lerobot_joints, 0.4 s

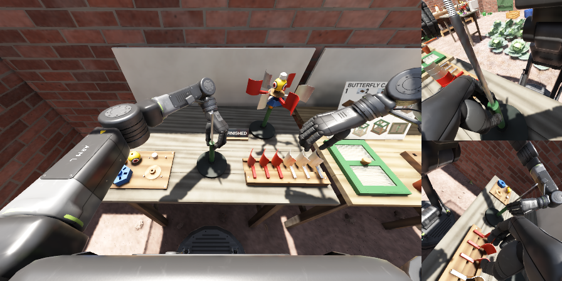R joints 69 81 -58 106 123 -85 -63, 344 -337 253, 0 0 -100, 1 100 0, 34, tips 15 22 124, 21 72 125, 4 71 125, -12 72 122, -28 74 109. L joints 81 3 -87 47 123 -99 -72, 431 -8 154, -33 23 -92, 58 82 0, 15, tips 17 -31 125, 22 -63 126, 3 -61 125, -13 -55 122, -28 -57 109. Torso joints 376. Base. Head 0 50. Camera 69 -2 614, 64 0 -77, 0 -100 0
{"right_j1.pos": 68.9, "right_j2.pos": 80.7, "right_j3.pos": -58.5, "right_j4.pos": 106.1, "right_j5.pos": 122.6, "right_j6.pos": -84.6, "right_j7.pos": -63.0, "right_grip.pos": 36, "right_thumb_x.pos": 15.1, "right_thumb_y.pos": 22.0, "right_thumb_z.pos": 124.2, "right_index_x.pos": 21.0, "right_index_y.pos": 71.5, "right_index_z.pos": 125.4, "right_middle_x.pos": 4.1, "right_middle_y.pos": 71.4, "right_middle_z.pos": 125.1, "right_ring_x.pos": -12.4, "right_ring_y.pos": 72.0, "right_ring_z.pos": 121.7, "right_little_x.pos": -27.5, "right_little_y.pos": 73.8, "right_little_z.pos": 109.2, "left_j1.pos": 80.8, "left_j2.pos": 3.2, "left_j3.pos": -87.2, "left_j4.pos": 46.8, "left_j5.pos": 122.6, "left_j6.pos": -99.5, "left_j7.pos": -71.7, "left_grip.pos": 16, "left_thumb_x.pos": 16.5, "left_thumb_y.pos": -31.4, "left_thumb_z.pos": 125.0, "left_index_x.pos": 21.6, "left_index_y.pos": -63.1, "left_index_z.pos": 126.4, "left_middle_x.pos": 3.5, "left_middle_y.pos": -60.5, "left_middle_z.pos": 125.4, "left_ring_x.pos": -12.6, "left_ring_y.pos": -54.7, "left_ring_z.pos": 122.0, "left_little_x.pos": -27.9, "left_little_y.pos": -57.4, "left_little_z.pos": 109.2, "t1.pos": 375.8, "forward.pos": 0.0, "left.pos": 0.0, "turn_left.pos": 0.0, "pan.pos": 0.0, "tilt.pos": 49.9}

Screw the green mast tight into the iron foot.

{"right_j1.pos": 69.0, "right_j2.pos": 80.7, "right_j3.pos": -58.4, "right_j4.pos": 106.3, "right_j5.pos": 122.6, "right_j6.pos": -84.6, "right_j7.pos": -62.8, "right_grip.pos": 36, "right_thumb_x.pos": 15.2, "right_thumb_y.pos": 21.6, "right_thumb_z.pos": 124.3, "right_index_x.pos": 20.9, "right_index_y.pos": 71.0, "right_index_z.pos": 125.5, "right_middle_x.pos": 4.1, "right_middle_y.pos": 71.3, "right_middle_z.pos": 125.1, "right_ring_x.pos": -12.4, "right_ring_y.pos": 72.5, "right_ring_z.pos": 121.7, "right_little_x.pos": -27.3, "right_little_y.pos": 73.6, "right_little_z.pos": 109.2, "left_j1.pos": 80.2, "left_j2.pos": 14.0, "left_j3.pos": -87.0, "left_j4.pos": 61.7, "left_j5.pos": 124.2, "left_j6.pos": -83.9, "left_j7.pos": -53.0, "left_grip.pos": 24, "left_thumb_x.pos": 16.8, "left_thumb_y.pos": -27.0, "left_thumb_z.pos": 124.5, "left_index_x.pos": 20.7, "left_index_y.pos": -67.5, "left_index_z.pos": 126.0, "left_middle_x.pos": 3.6, "left_middle_y.pos": -65.4, "left_middle_z.pos": 125.1, "left_ring_x.pos": -12.6, "left_ring_y.pos": -60.2, "left_ring_z.pos": 122.0, "left_little_x.pos": -27.9, "left_little_y.pos": -63.1, "left_little_z.pos": 109.2, "t1.pos": 375.3, "forward.pos": 0.0, "left.pos": 0.0, "turn_left.pos": 0.0, "pan.pos": 0.0, "tilt.pos": 49.9}
